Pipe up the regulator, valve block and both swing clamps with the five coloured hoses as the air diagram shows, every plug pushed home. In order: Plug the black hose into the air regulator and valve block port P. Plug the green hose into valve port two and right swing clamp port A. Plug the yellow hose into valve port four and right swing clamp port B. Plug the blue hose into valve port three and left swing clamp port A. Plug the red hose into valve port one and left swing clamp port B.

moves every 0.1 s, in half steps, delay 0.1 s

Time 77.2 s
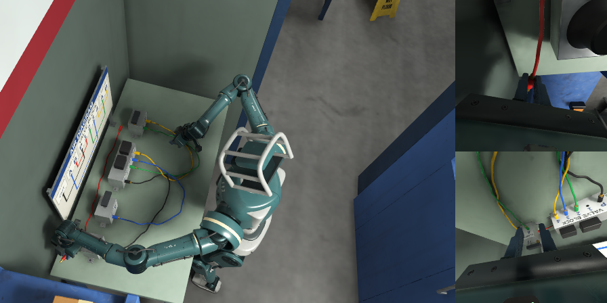C560 R506932505456587523454500411032e578871549 L406948368487597480586501448013e482882349

L535404524494508503500
L531406531491514508500
L527408541489518512500
L523410545485522514500
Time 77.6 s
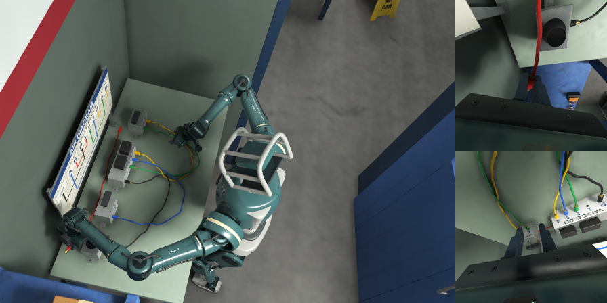C560 R506932505456587523454500411032e578871549 L414926374482595477582502443013e486873342

L520410550484526516500
L518410554483528518500e503460511
L516410553483526518500e502458517
L516410553483526518500e500464521
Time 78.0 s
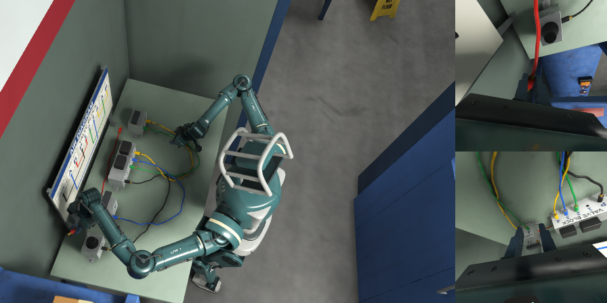C560 R506931505456587523454500411032e578871549 L419906385464589471569504428013e487865343

L516408553485526519500e503462520
L514408552486526520500e503460523
L512406553486526520500e504460525
L507404552486524520500e506460526
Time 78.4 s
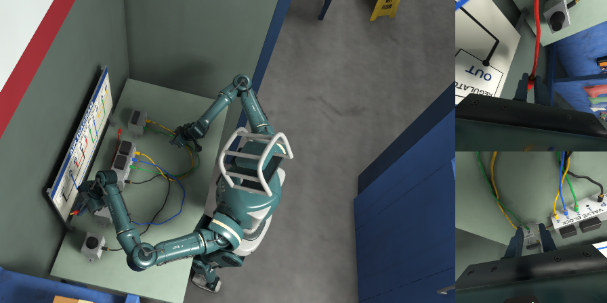C560 R506932505456587523454500411032e578871549 L422885396446579470553504415013e487857347

L505402551488524521500e508458527
L504400550491524520500
L503402548493522521500
L500398548494522522500
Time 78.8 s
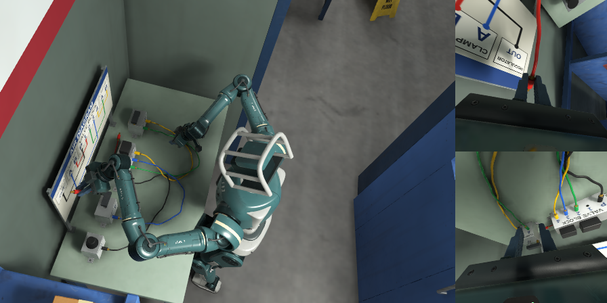C560 R506931505456587523454500411032e578871549 L424864408430566475536503407013e489848353

L498400547496522523500
L497398546497522521500e517464523
L497396546497522521500e517462526
L497398546496520523500e515468527
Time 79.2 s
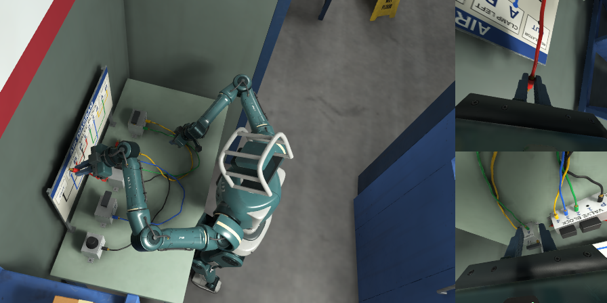C560 R506932505456587523454500411032e578871549 L424841418416553486519504402013e491840359

L497398546498520524500e514470528
L497396546499522522500e515472529
L497396546499522522500e516474532
L499396546498522524500e517474535
